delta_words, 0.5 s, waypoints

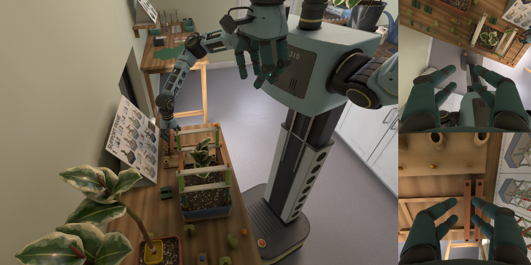R -190 750 846, 0 100 0, -100 0 -9, 25, tips 19 -21 131, 19 21 131, -19 21 131, -19 -21 131. L 113 210 424, 0 100 0, -45 0 89, 30, tips 19 23 131, 19 -23 131, -19 -23 131, -19 23 131. Base. Camera 834, -4 65 76, 100 6 0

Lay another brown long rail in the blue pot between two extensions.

R right 1 down 60 away 2 tipaway 0 open 1t500501500i500500500m500500500r500500500 L close 1t500500499i500500500m500500500r500500500 B500500500
